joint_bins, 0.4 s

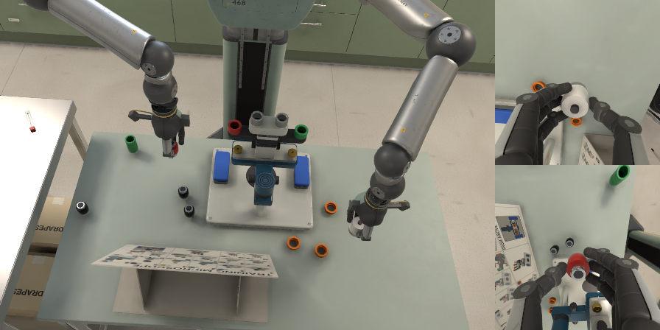R joints 109 46 -116 122 -72 4 -16, 444 -218 238, 0 1 -100, -100 0 0, 30, tips 0 -24 145, 23 18 146, 0 24 147, -23 19 146. L joints 97 35 -126 76 -61 13 -47, 606 309 142, -1 0 -100, 100 1 -1, 35, tips 0 24 145, 23 -17 145, 0 -29 147, -23 -17 145. Torso joints 785. Base. Camera 1100 -31 1182, -54 2 -84, -4 100 5

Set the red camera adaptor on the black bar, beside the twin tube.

160 96 136 142 133 162 175 30 128 128 128 128 128 128 128 128 128 128 128 128 128 128 128 128 128 128 128 42 128 128 128 128 128 128 128 128 128 128 128 128 129 128 128 128
